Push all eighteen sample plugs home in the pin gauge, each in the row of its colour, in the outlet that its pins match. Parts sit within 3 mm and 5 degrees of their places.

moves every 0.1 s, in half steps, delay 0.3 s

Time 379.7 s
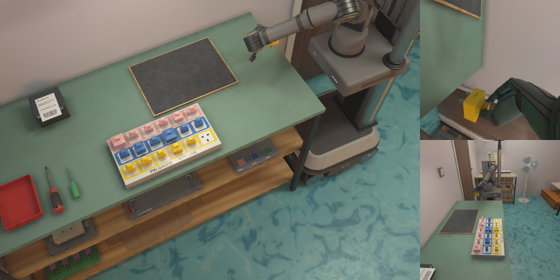C559 R550812565572562531460500592003t513527604i513551605m505534554e600748530

B484560445
B483565440
B481569437
B481572435
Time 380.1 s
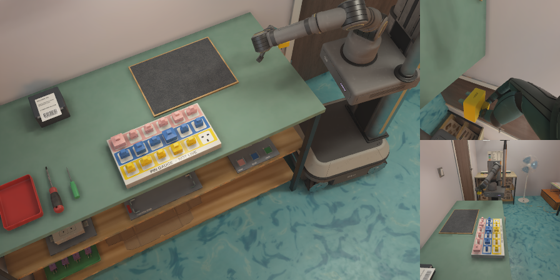C559 R561812561575562523471500596003t513527604i513551605m505534554e606748521

B480574433
B481575431
B480575431
B481574433
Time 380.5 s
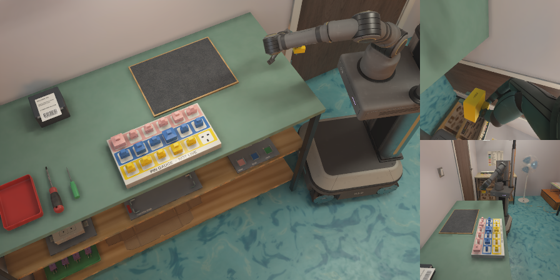C559 R579812552578562508490500599003t513527604i513551605m505534554e616748501

B481571435
B482568438
B483564441
B484559446
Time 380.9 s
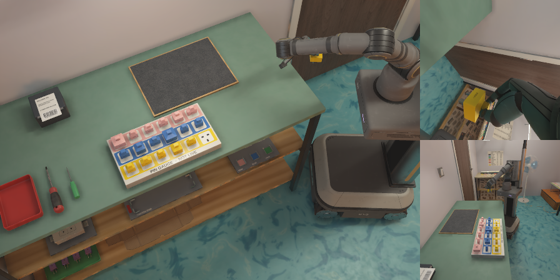C559 R594812539578562493509500600003t513527604i513551605m505534554e621748483

B485553451
B486546457
B489539464
B491531472
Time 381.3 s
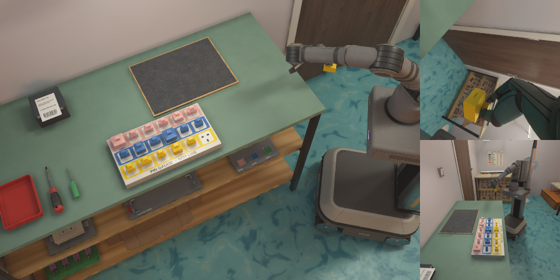C559 R604812527576562481524500597003t513527604i513551605m505534554e622748468

B493523479
B495514487
B498506494
B501504497
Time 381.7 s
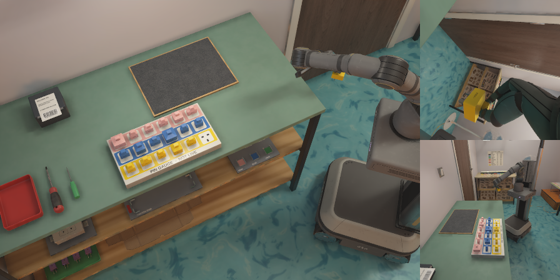C559 R610812519574562474533500594003t513527604i513551605m505534554e622748459

B504507496
B506513492
B509518489
B511524486
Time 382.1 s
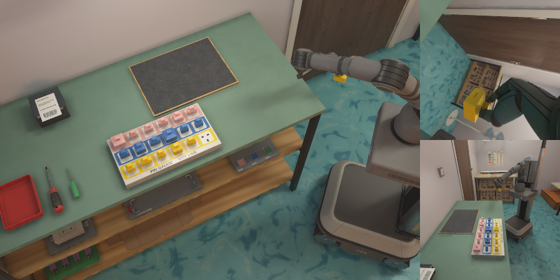C559 R611812518574562472535500594003t513527604i513551605m505534554e621748458

B514529483
B516535479
B519539476
B521544473
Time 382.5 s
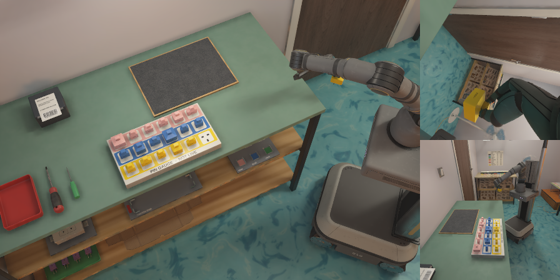C559 R606812514573562470538500592003t513527604i513551605m505534554e614748453

B523548471
B525552468
B527556466
B529559464
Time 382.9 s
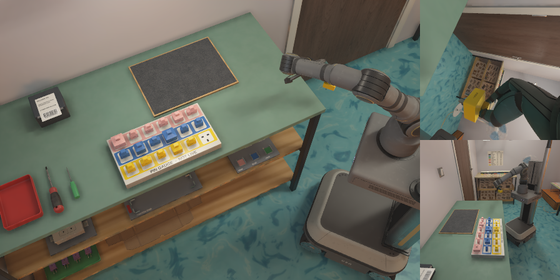C559 R598812508571562466544500590003t513527604i513551605m505534554e604748448

B530563462
B532565460
B533567459
B534569458
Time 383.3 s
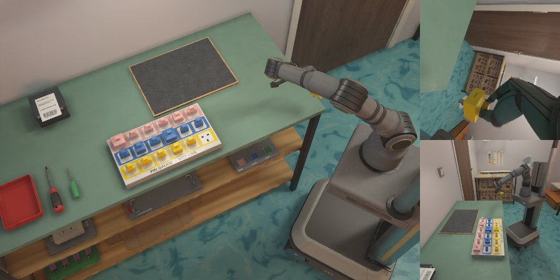C559 R585812499567562459552500586003t513527604i513551605m505534554e585748439

B535571457
B536572456
B536573455
B536573455
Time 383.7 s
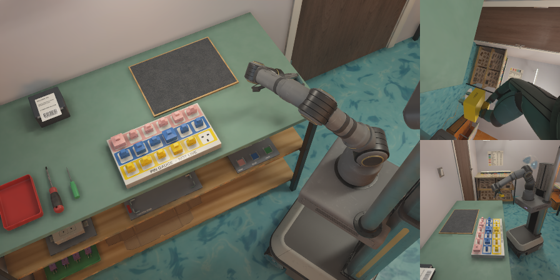C559 R566812489562562451562500578003t513527604i513551605m505534554e555748429

B536573455
B536572456
B535571457
B534570457
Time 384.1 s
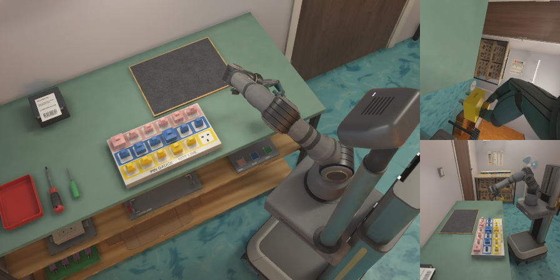C559 R549812483556562445570500571003t513527604i513551605m505534554e535748424

B534569458
B533567459
B531564461
B529560463
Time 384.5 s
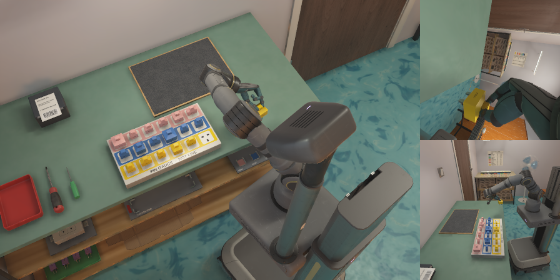C559 R527812478548562437579500561003t513527604i513551605m505534554e502748421

B528557465
B526554467
B524551469
B522546472
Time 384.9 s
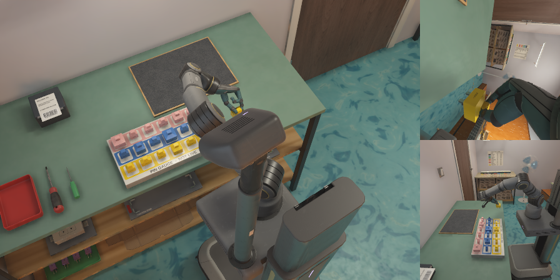C559 R511812476542562433585500553003t513527604i513551605m505534554e484748422

B520542475
B518537478
B515532481
B512527484
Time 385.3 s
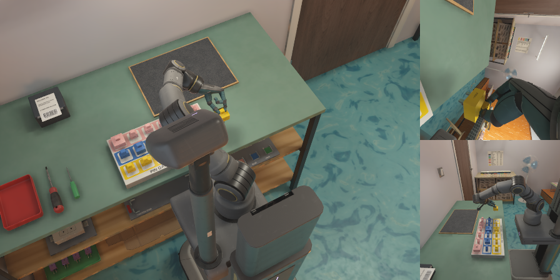C559 R496812475536562430589500546003t513527604i513551605m505534554e465748424

B510522487
B508516490
B505511493
hold
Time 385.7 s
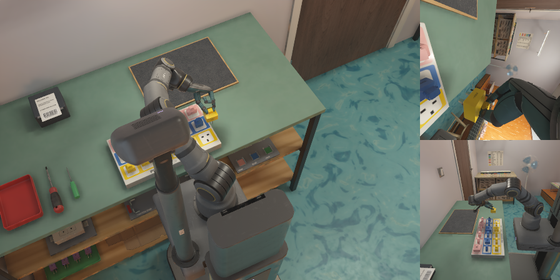C559 R486812476532562428592500540003t513527604i513551605m505534554e450748427

hold
hold
hold
hold
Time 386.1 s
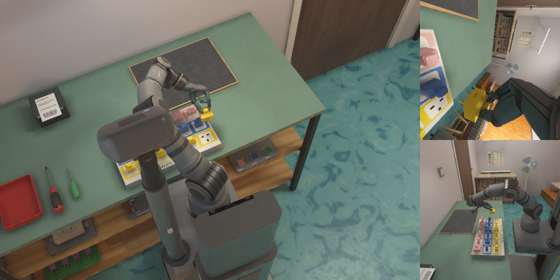C559 R483812476530562427592500539003t513527604i513551605m505534554e448748427

R501512486500496500500
R499524472501492499500
R497540452503486497500
R496548445504484499500
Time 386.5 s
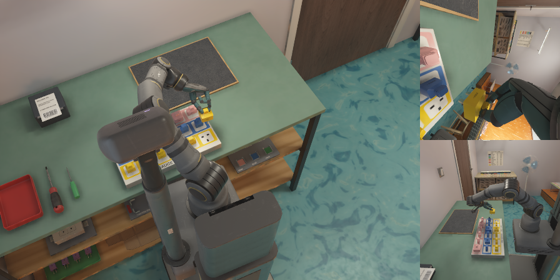C559 R483812476530562427592500539003t513527604i513551605m505534554e448748427

R497550452504486499500
R497546467503490500500
R499538484
R500530494
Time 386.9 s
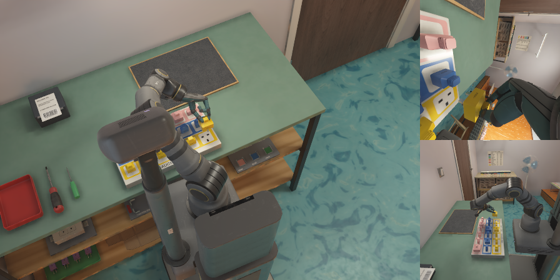C559 R483820468537563431589498546003t513527604i513551605m505534554e447745421

R501518499
hold
hold
R501500501
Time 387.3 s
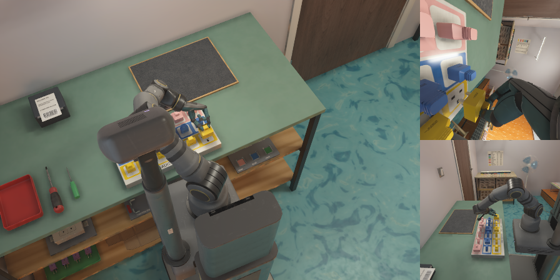C559 R483825466539563432588498548003t513527604i513551605m505534554e446746421

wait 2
R501500501
R501504501
R501506501
R501510501
R501510501
R501512501
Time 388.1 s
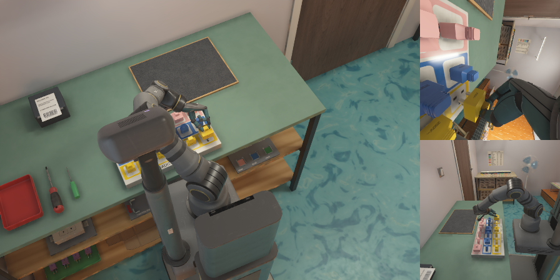C559 R483826466538563432588498548003t513527604i513551605m505534554e445747421

R500512500
R500512500
R500510500
R501512501
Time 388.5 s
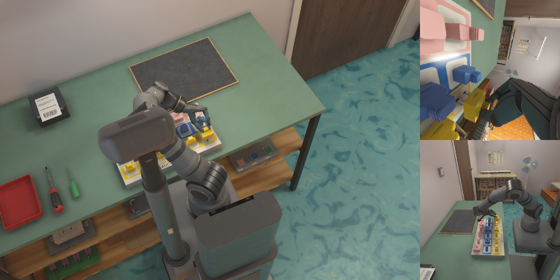C559 R483827466538563432588498548003t513527604i513551605m505534554e445748422

R501510501
hold
hold
hold
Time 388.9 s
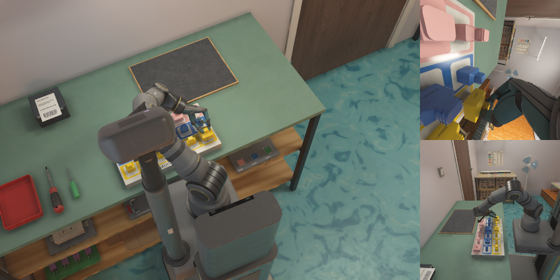C559 R483829466538563432588498548003t513527604i513551605m505534554e444749423

R500508500
R499516499
R499522499
R500524500
R500524500
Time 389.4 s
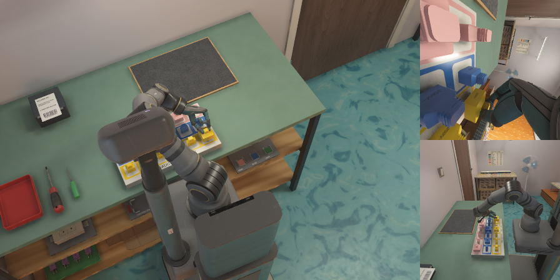C559 R483830466538563432588498548003t512527604i513551605m505534554e444749423

R499526499
R499524499
hold
R500516500
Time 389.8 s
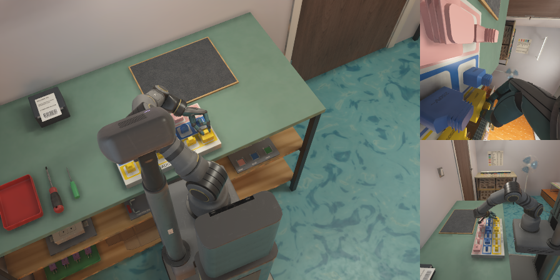C559 R483832466539563432588497548003t512528604i513551605m505534554e443751424

R501508499
R501502499
R503496500i504479491
R503494500
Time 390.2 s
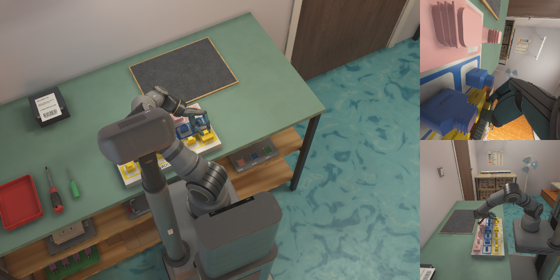C559 R482833466539562432588496548003t512528604i513551605m505534554e442752424

hold
hold
hold
Rt502522491i503483494
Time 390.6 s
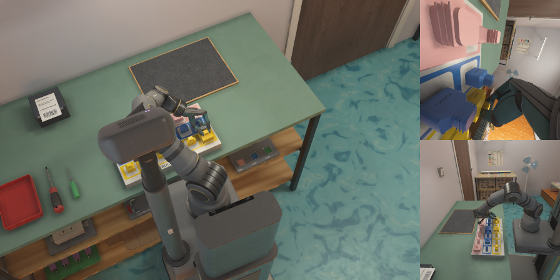C559 R482833466539563432588498548003t512528604i513552606m505534554e443751424

Rt501508498i501494499
Rt500499500i499500500
R503496500i499501500
R503486500t499499499i499502499
R503472500t499499499i500502499
R501446501t499495500i500505500m500500501
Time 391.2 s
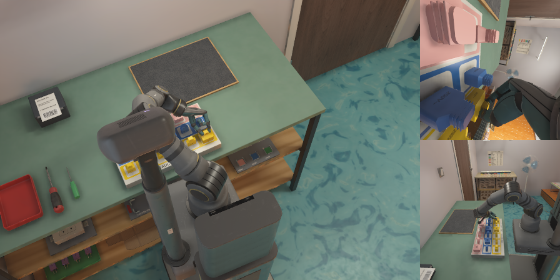C559 R483832466538563432588498548006t514526604i513554606m505534554e443750423

R501422499t499490500i500508500m500501503
R501400483t500492501m501500505
R502388463m501501505
R503388438m500501504
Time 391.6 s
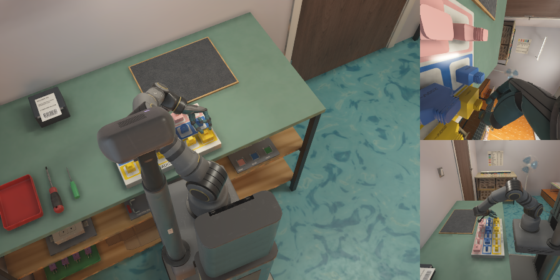C559 R483825466538563433588498548013t512521604i513559606m505534555e445747421

R504398421m500502504
R504422418
R505448428
R504472451
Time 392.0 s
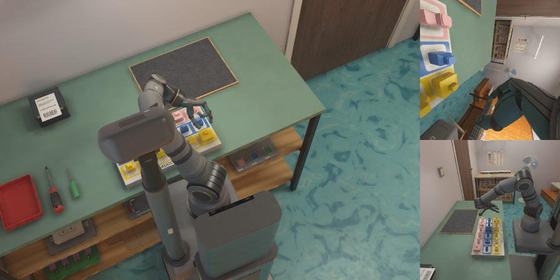C559 R483810460538564433588498548020t513516604i513563605m505535560e453738413

hold
hold
hold
hold
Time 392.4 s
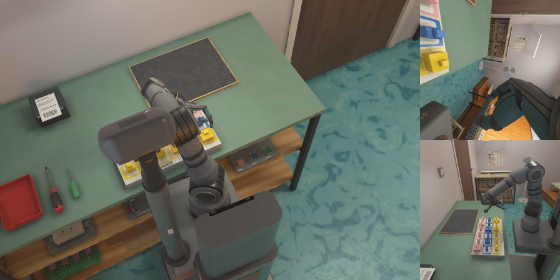C559 R483801449538564433588498548021t513516604i513563605m505536562e469729405

hold
hold
hold
hold
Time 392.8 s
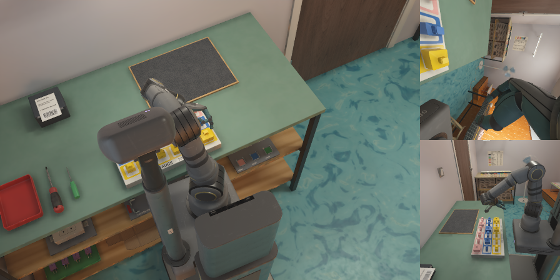C559 R483801448538563433588498548021t513516604i513563605m505536562e471729405

hold
hold
hold
hold
